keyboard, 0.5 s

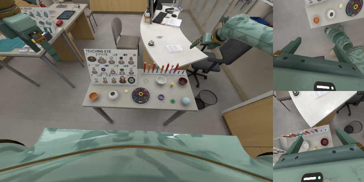R 419 358 552, 2 81 58, 100 0 -4, 110. L -348 222 305, 0 100 0, 89 0 -45, 110. Base. Camera 703, 0 86 52, 100 0 0

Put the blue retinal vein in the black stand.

R> f43 L> f43 s1
